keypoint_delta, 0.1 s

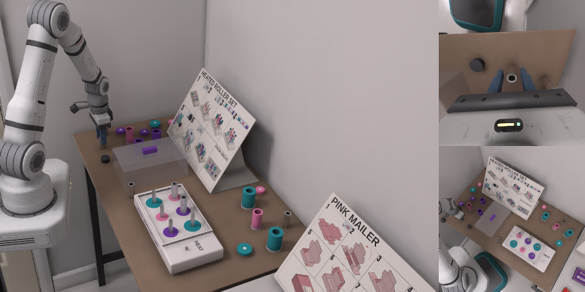R -387 1041 1571, 0 100 0, -48 0 88, 37. Base. Camera 1085, 3 56 83, 100 -5 0

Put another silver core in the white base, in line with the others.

R500503500500500500500500500 B500500500
